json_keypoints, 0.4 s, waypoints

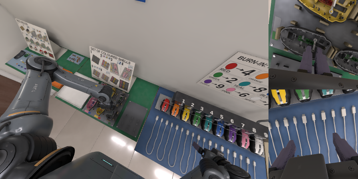R 296 -403 147, 34 0 -94, 0 -100 0, 94. L 274 237 51, -1 0 -100, 98 19 -1, 12. Base. Head 25 66. Camera 214 25 794, 37 17 -91, 42 -91 0
{"right": {"points": [254.7, -403.8, 259.9, 295.5, -346.2, 147.3, 296.0, -460.2, 147.0]}, "left": {"points": [274.6, 236.7, 170.8, 289.7, 239.8, 50.7, 258.2, 233.6, 50.9]}, "base": [0.0, 0.0, 0.000], "head": [0.436, 1.150]}

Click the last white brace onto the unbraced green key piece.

{"right": {"points": [254.8, -403.7, 259.7, 295.7, -346.2, 147.1, 296.1, -460.2, 146.8]}, "left": {"points": [274.4, 236.7, 181.0, 289.5, 239.8, 60.9, 258.0, 233.6, 61.1]}, "base": [0.0, 0.1, 0.000], "head": [0.434, 1.151]}
